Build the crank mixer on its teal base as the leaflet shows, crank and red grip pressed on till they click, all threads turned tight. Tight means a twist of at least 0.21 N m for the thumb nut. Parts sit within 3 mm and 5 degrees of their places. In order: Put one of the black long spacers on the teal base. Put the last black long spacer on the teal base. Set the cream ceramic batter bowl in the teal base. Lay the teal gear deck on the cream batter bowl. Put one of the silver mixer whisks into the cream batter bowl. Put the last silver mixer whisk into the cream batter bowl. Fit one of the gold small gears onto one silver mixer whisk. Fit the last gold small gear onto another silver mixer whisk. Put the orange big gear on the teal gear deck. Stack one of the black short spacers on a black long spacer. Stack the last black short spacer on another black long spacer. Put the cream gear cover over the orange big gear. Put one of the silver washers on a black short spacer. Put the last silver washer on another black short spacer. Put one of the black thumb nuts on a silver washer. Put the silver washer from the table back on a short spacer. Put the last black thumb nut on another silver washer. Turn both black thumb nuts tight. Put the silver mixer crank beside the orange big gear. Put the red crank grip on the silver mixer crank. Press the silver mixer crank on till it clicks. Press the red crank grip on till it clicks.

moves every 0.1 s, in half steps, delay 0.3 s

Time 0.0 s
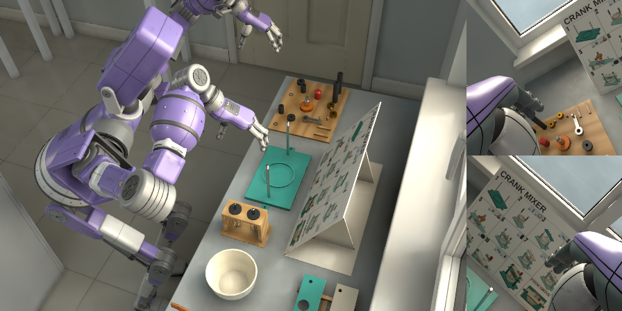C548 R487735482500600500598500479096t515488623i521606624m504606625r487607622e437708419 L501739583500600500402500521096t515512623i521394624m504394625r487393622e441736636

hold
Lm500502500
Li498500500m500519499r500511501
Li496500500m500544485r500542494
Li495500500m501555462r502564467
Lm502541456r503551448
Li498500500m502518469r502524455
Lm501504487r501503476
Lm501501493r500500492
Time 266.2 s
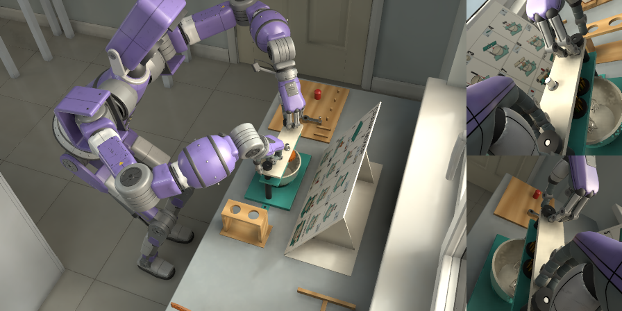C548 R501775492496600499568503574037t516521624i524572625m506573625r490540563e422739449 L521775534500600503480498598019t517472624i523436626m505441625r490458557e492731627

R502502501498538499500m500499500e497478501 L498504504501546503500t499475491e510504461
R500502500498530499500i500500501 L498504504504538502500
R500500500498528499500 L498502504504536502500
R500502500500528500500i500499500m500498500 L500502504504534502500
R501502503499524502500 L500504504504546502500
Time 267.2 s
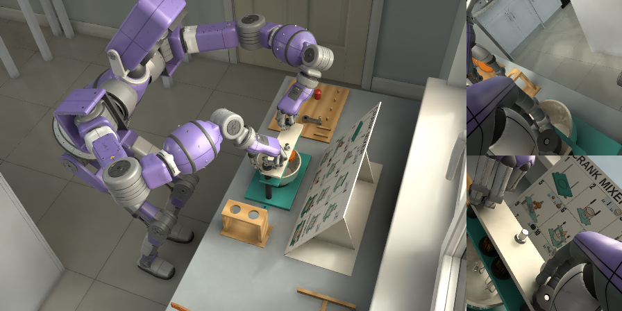C548 R501775493497600499599504512037t515521624i524573625m507573625r490540566e417731448 L520775534499600502577500563019t516471624i523435626m505439625r490457556e497739603

L497504501503478497500t500502500i500499500m500498500e502496531
L499504502503434497500t500503500i500498500m500498500
L500502504503400497500t500507499i500493499m500489500r500501503e501496615
L500502504502384496500t500507500m501488501r500501505
R500502500500500500500 L503502499499386497500t500504500m501488501r500501505e484474602
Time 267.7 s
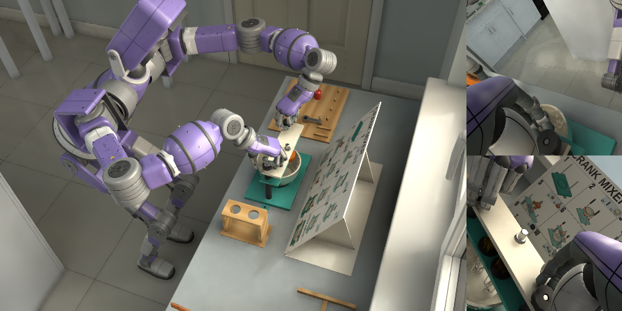C548 R502775492497600499599503512037t515521624i523572626m507572625r490540566e417731448 L520775534500600503579498562024t516475625i524433626m505438625r490457556e496739597

Ri501499499 L505502493497390497500t499500500m502491501r500501505
L512502492498394495500t500498500i495495500m501492502r500501505
Ri501500500 L518502492498396495500m501493502r500501504
Rm499499500 L526502495498394495500t500499500i494489501m501495502r500501503e488452504
L503504499501396498500i497495500m500503500e495464485
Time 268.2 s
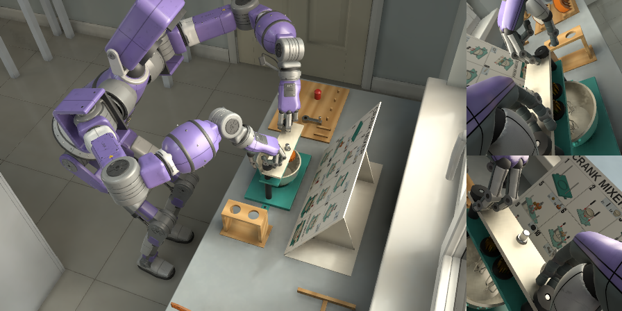C548 R501774493497600499599503512037t515521624i523572625m507573625r490540566e417731447 L517775535499600504496496600035t515480624i528434624m506427624r490458562e494734624

Ri500502500 L497502501502394496500i498496501m499505500
L500502500502390494500m499506500
L503502499502386494500m499505500
L501502498502382494500i500501500m500502500
L500502500502384496500e498476393
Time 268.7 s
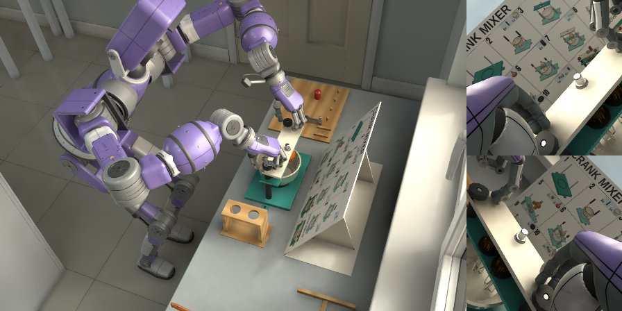C548 R501775492497600499599503512037t515521624i524572625m506573625r490540566e417731447 L520775534499600503418497557039t515479624i521424625m507425625r490460566e492725624

Ri499501500 L500502500502380496500t500496500i503503500m500505500e490476388
L500502500502384494500i503504500
L498502499503408497500t500496500i502504500e484492413
L500502500503452499500t500500501i501505500m500505500
Lt503501500i500505500e491486485
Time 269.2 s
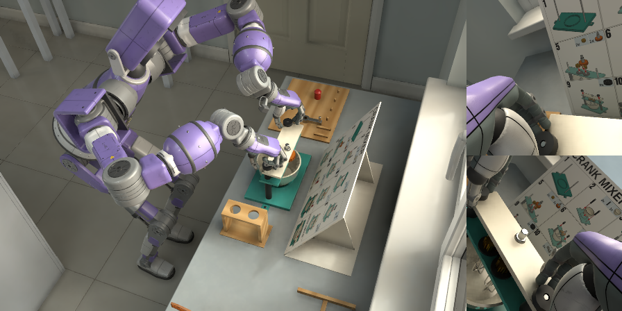C548 R501775493497600499599503512037t515521624i523572625m506573625r490540566e417731447 L520775534499600502409500458034t515477624i522426625m506431625r490460566e492718600

Ri501500501 L500502500i500505500m500505500
L501502498500524500500i500505500m500499500
L499502497499568502500t503500500i500505500
L500502500498602504500i500505500
Ri500500499 L500502500498618506500t501499500i500501500m500501500
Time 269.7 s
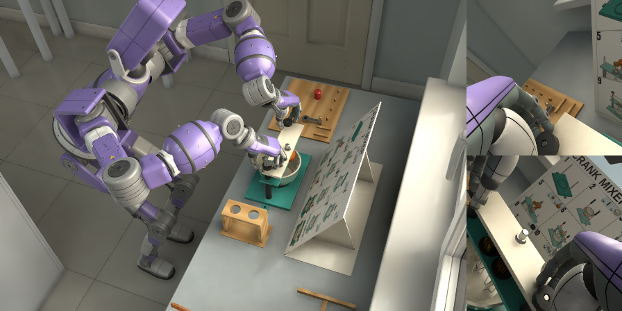C548 R501775493497600499599503512037t515521624i523573626m506573625r490540566e417731447 L520775535499600504426502433028t512478624i524433625m506436625r490460566e489716589

Ri500500499 L499502497500616506500t501489498i499505498m500506498r500500499
L498502499500618504500t502479495i498509497m500510497r500500497e502530605
L498502499498616504500t502474492i498512496m499512495
L497502501498612504500r500500497
L498502499498606506500t501475492i499514496m500512496r500500497e499540556
